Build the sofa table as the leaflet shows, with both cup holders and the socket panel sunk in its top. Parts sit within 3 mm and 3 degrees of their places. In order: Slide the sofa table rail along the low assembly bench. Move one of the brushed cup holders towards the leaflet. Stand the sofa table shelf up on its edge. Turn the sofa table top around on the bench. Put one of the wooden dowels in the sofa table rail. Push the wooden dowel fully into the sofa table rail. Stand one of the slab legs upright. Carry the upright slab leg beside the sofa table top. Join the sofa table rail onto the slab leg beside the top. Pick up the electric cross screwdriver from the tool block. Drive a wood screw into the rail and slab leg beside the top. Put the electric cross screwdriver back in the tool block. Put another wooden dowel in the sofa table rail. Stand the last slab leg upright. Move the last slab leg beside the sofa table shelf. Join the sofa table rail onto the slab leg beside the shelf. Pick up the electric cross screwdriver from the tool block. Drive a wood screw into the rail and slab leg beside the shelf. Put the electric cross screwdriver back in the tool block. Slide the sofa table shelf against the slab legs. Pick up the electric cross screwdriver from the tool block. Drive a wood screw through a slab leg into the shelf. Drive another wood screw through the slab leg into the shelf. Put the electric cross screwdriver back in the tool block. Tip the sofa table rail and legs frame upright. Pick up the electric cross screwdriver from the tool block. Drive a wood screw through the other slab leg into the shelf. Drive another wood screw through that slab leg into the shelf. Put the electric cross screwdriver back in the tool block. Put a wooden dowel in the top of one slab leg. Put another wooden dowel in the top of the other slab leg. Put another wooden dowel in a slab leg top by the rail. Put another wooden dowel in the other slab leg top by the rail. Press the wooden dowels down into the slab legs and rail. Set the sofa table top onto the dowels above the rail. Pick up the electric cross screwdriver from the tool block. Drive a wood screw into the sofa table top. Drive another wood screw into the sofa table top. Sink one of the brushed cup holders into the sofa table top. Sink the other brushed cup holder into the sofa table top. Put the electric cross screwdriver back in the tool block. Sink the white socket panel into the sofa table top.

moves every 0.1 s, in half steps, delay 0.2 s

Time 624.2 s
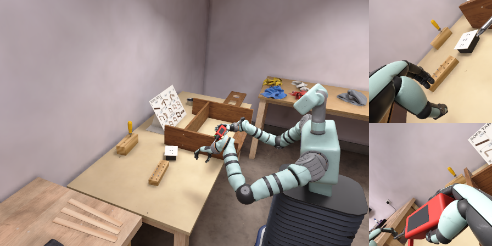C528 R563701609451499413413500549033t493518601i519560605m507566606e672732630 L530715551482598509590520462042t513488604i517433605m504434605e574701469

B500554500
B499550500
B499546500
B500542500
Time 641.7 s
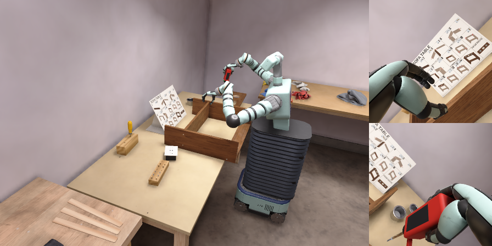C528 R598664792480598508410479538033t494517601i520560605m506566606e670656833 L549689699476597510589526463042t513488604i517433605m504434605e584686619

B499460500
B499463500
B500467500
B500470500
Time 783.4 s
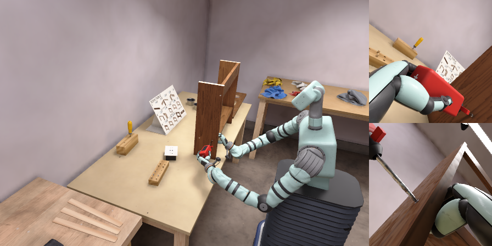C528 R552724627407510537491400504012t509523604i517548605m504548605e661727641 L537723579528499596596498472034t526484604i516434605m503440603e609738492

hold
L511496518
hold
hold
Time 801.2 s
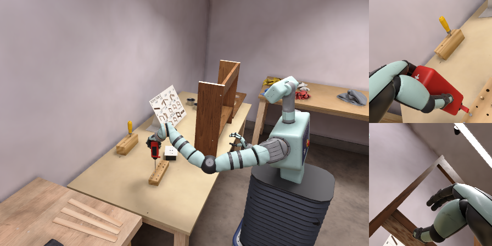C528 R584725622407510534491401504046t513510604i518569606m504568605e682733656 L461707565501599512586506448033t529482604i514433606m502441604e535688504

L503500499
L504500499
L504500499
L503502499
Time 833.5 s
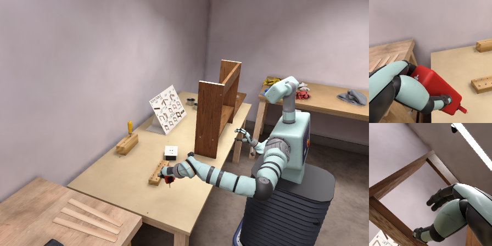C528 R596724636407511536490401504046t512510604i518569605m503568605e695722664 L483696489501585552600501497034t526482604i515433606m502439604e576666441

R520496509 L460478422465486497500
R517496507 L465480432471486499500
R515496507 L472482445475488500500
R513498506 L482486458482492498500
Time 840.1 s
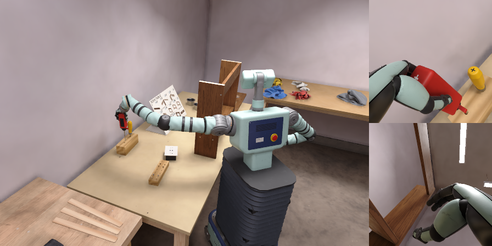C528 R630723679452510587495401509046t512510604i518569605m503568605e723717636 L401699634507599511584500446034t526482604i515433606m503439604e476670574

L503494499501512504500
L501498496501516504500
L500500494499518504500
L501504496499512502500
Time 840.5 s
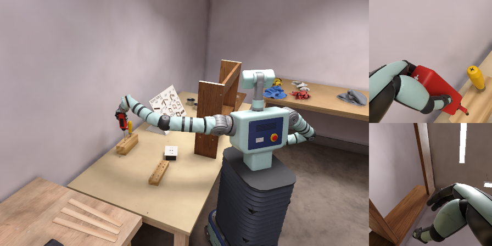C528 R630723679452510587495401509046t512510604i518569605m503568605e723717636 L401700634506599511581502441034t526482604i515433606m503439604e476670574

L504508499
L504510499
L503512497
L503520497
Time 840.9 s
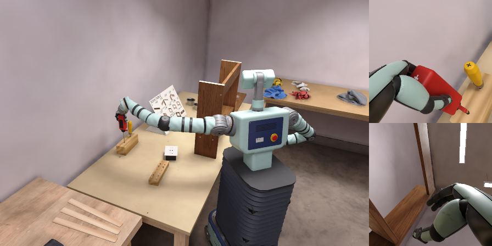C528 R630723679452510587495401509046t512510604i518569605m503568605e723717636 L400702634506599510576502435034t526482604i515433606m503439604e476672576

L505528497
L504534499
L504538499
L504532499t496477493m501510496
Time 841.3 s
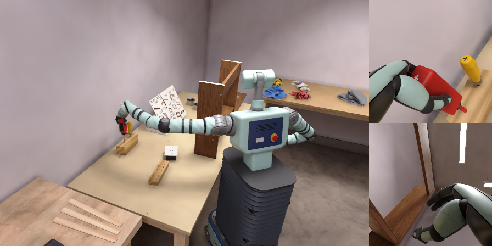C528 R630723679452510587495401509046t512510604i518569605m503568605e723717636 L400709634505599510576502435034t526482604i515433606m503439604e476675575

L503524497
L503514497
L505504497
L505498497
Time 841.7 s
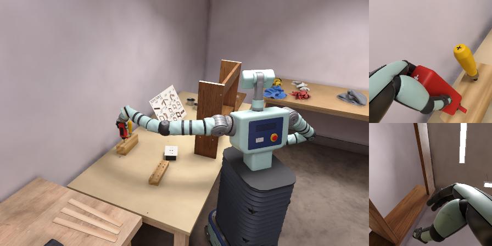C528 R630723679452510587495401509046t512510604i518569605m503568605e723717636 L400717634505599510576502435034t526482604i515433606m503439604e477679574

hold
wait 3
L503494499t498488498i500503500m501505499
Lt501500500i500501500m500501500
Lt500501500i500499500m500499500
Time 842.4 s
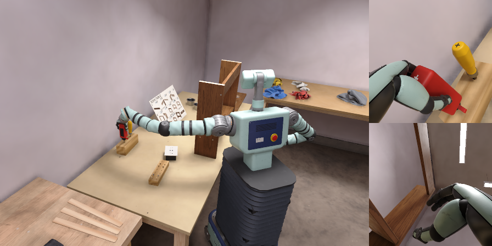C528 R630723679452510587495401509046t512510604i518569605m503568605e723717636 L400718634505599510576502436034t526482604i515433606m503439604e477680574

Lt500501500i500498500m500498500
Lt500501500i500497500m500498500
Lt500502500i500497500m500497500
Lt495510500i501491500m500492501
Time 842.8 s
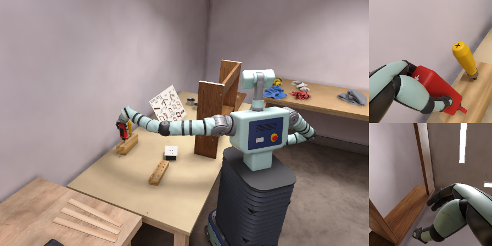C528 R630723679452510587495401509046t512510604i518569605m503568605e723717636 L400718634505599510576503435039t526485604i515431606m503437604e477680574

Lt490516500i502487499m500486501
Lt490516500i502487499m501485501
Lt492510500i502494500
Lt495504500i501500500
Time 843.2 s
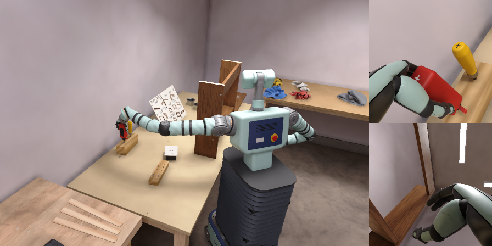C528 R630723679452510587495401509046t512510604i518569605m503568605e722717636 L400718634505599510576502436061t520497605i516420606m503426605e477680574

Li501503500
hold
hold
hold
hold
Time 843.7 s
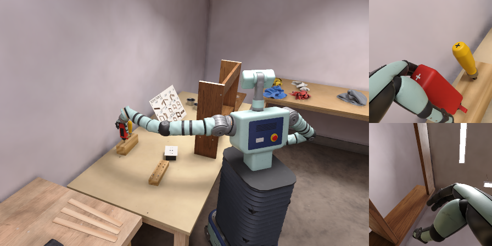C528 R630723679452510587495401509046t512510604i518569605m503568605e722717636 L400718634505599510576502436072t513503605i518418605m503419606e477680574

hold
hold
L502496501
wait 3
L505488497
L505478497
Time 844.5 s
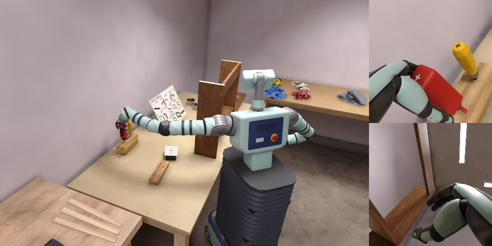C528 R630723679452510587495401509046t512510604i518569605m503568605e722717636 L400718634505599510576502436072t513503605i518418605m503419606e477680575

L503468499
L503456499
L508448496
L515446492
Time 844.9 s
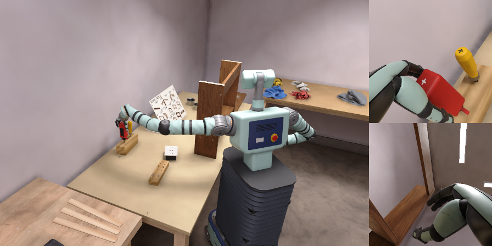C528 R630723679452510587495401509046t512510604i518569605m503568605e723717636 L400714634505599510576502436072t513503605i518418605m503419606e477678575

L523448488
L528454486
L528466486
L524478491
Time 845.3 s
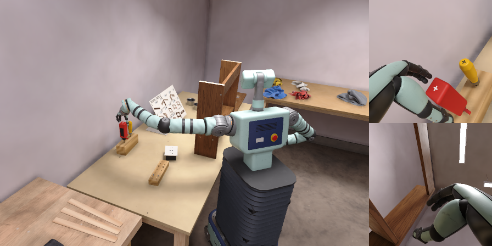C528 R630723679452510587495401509046t512510604i518569605m503568605e722717636 L404703632505599510576503436072t513503605i518418605m503419606e477673570

L514488494
L507494498
hold
hold
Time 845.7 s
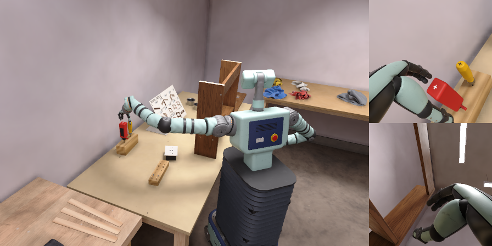C528 R630723679452510587495401509046t512510604i518569605m503568605e722717636 L407699631505599510576503436072t513503605i518418605m503419606e477668564

B499499500
B495494500
B488487500
B485484500
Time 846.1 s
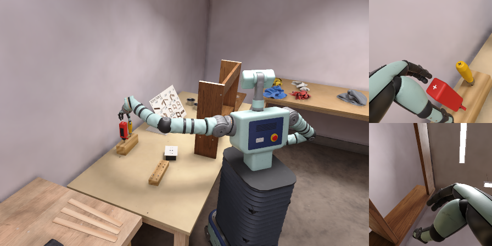C528 R630723679452510587495401509046t512510604i518569605m503568605e723717636 L407700631506599510576502436072t513503605i518418605m503419606e478668564

B490488500
B494495504
B492498515
B486497530
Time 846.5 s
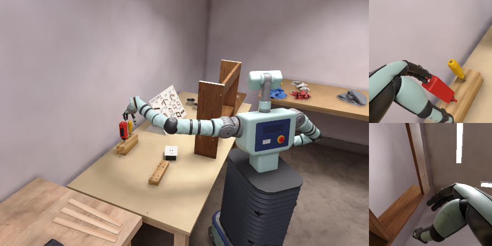C528 R639723675452510587496400509046t512510604i518569605m503568605e730717633 L416697627505599511576503436072t513503605i518418605m503419606e484668561

B478494544
B472492555
B468490563
B466489568
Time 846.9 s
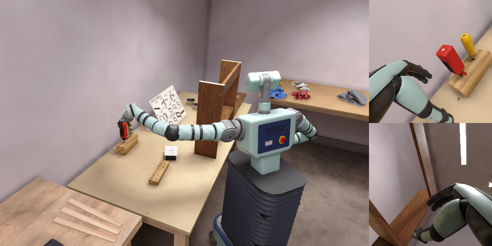C528 R629723671443511581493401508046t512510604i518569605m503568605e728717636 L413700599505599511583502444072t513503605i518418605m503419606e490668543

B466489569
B467490567
B469491562
L504496499 B473492554
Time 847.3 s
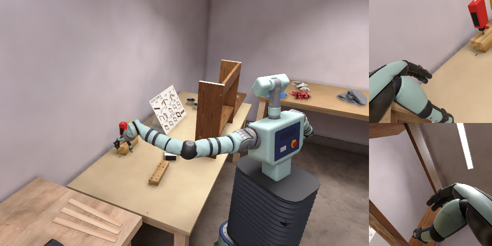C528 R619723657427510568492401507046t512510604i518569605m503568605e722717644 L423699542502599512593503463072t513503605i518418605m503419606e507668505

B479494542
B486496528
B494498512
hold
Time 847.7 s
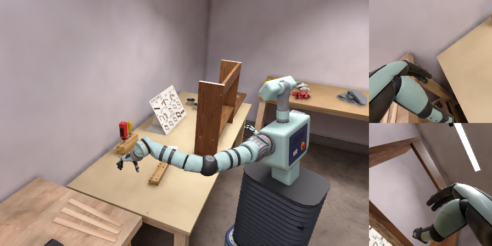C528 R613723646418510556492400505046t512510604i518569605m503568605e715717650 L437699503500599512597503477072t513503605i518418605m503419606e527668477

hold
hold
hold
hold
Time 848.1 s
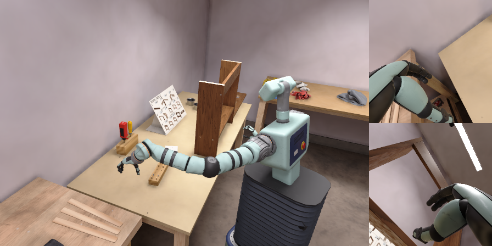C528 R612723646417511555491401506046t512510604i518569605m503568605e714717651 L437700501500599511598502478072t513503605i518418605m503419606e530669474

hold
hold
hold
hold
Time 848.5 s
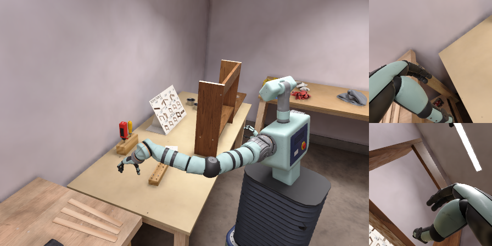C528 R613723646417510555491401506046t512510604i518569605m503568605e715717651 L437699500500599512598503478072t513503605i518418605m503419606e530668473

hold
R503486499e516506471 L504484499e499498502
R503470499e533506437 L505466497e499490504
R506458500501500503500e534496427 L507454498502500501500e498480506
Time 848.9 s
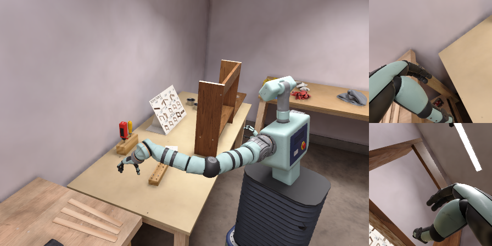C528 R612723646417510555491401505046t512510604i518569605m503568605e715717651 L437699501500599512598502478072t513503605i518418605m503419606e530668474

R506460500e524488432 L506458500e498478508
R503472499e514488444 L504472501e496484511
R502488501499500497500e509498459 L499488502498500499500e494498513
R501500503e505506478 L499500504
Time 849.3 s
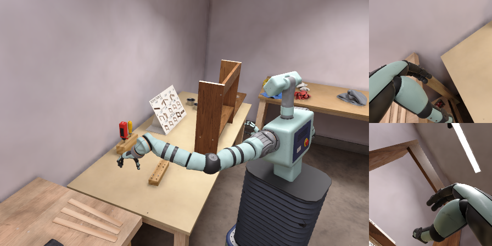C528 R613714646417509555492400505046t512510604i518569605m503568605e721716636 L438690500500599513598503478072t513503605i518418605m503419606e530664474

hold
hold
hold
hold
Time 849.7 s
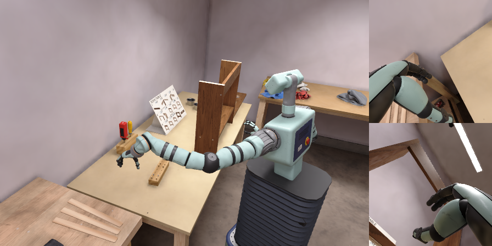C528 R612714646417510555491401505046t512510604i518569605m503568605e722716631 L437691501500599512598502478072t513503605i518418605m503419606e530664476

L506504508498504499500
R502498501 L508532540496514499500
L516568587496528499500e489556526
L528594635496544501500e487586546
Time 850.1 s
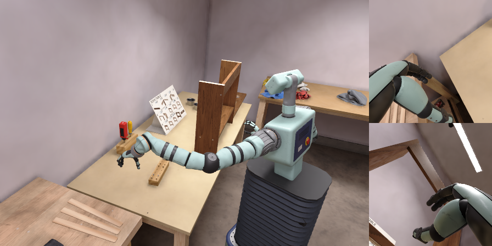C528 R613714646417510555491401505046t512510604i518569605m503568605e723716631 L438692502501599511597502475072t513503605i518418605m503419606e530664476

L546606675497556503500e492602563
L566600698499560508500e501606574
L583578705504560514500e510604585
L589550693507556517500e518592588
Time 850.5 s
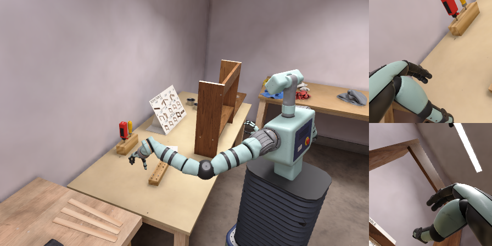C528 R612714646417510555491401505046t512510604i518569605m503568605e722716631 L445715535503600507582501443072t513503605i518418605m503419606e528681485

L584526662510546516500e520572580
L569510619508534513500e520552561
L543500569506520508500e513528538
L517498525
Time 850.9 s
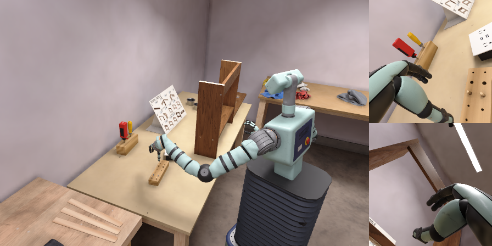C528 R613714646417510555491401505046t512510604i518569605m503568605e723716631 L461725571495599510556511418072t513503605i518418605m503419606e531701503

hold
hold
hold
hold
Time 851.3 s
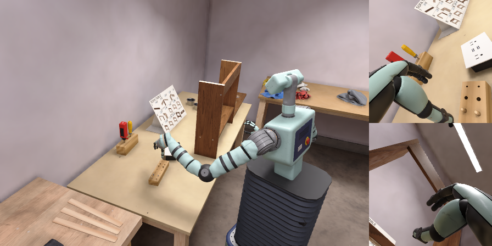C528 R613714646417510555491401505046t512510604i518569605m503568605e723716631 L466725581492599513548515414072t513503605i518418605m503419606e533705508

L501496496
hold
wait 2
R508494509497500497500t500505500i500494500m500494500 L502500501t499495500i500506500m500505500
R512490521494502494500t500511500i500489500m500489500 L502502501t499490500i500511500m500511500
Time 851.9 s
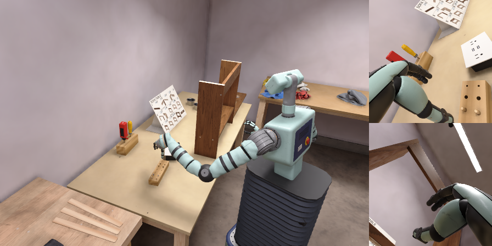C528 R613714646417510555491401505046t512510604i518569605m503568605e723716631 L466725580493599513548515414072t513503605i518418605m503419606e533705508

R521486534491502489500t500512500i500488500m500488500 L503504499t500489500i500512500m500511500
R527480547488502484500t500510500i500495500m500495500 L501508498t500490500i500512500m500512500
R533476561483504480500t500503500i500495500m500496500 L501510498t500490500i500512500m500512500
R538472571480506477500i500499500m500499500 L503514499t500490500i500512500m500512500
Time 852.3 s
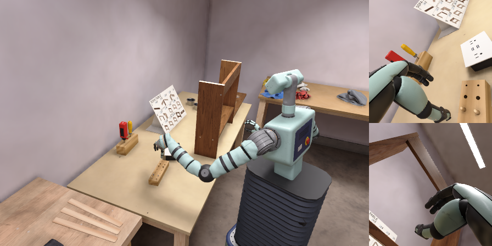C528 R615713651418517555486401510028t512518605i518559605m503559605e726712632 L466727580493599513548515414054t513495605i518428605m504428606e533705508

R535468572479506474500t501508498i499493499m500496499e535416534 L502516501t500490500i500508500m500506500
R532468571478506472500t500502500i500499500m500499500e526402544 L502516501t500490500i500505500m500506500
R528468568478506472500t501507498i500495499m500497499e517394543 L502516501t500497499i500503499m500503499
R525468565478508472500t500498500i500502500m500501500e507386542 L501516498t501489497i500510498m500507498
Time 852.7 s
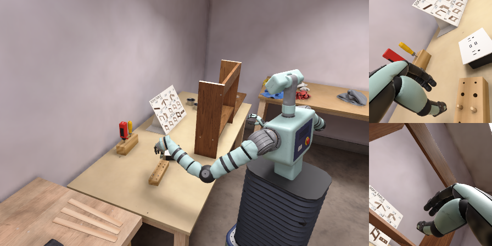C528 R623708666425539553469408524019t513523604i518555605m503555605e735695639 L466730580493599513548515414029t513483605i518442605m504441606e534707508

R521468559480508472500m500501500e495374542 L501516496t500498500i500501500m500501500
R518468554480508472500 L501516498t501490498i500505499m500503499
R518468550478508470500t500498501 L501516498t499503501i500497501m500499501
R516468541478506472500 L503516499t499502501i500497501
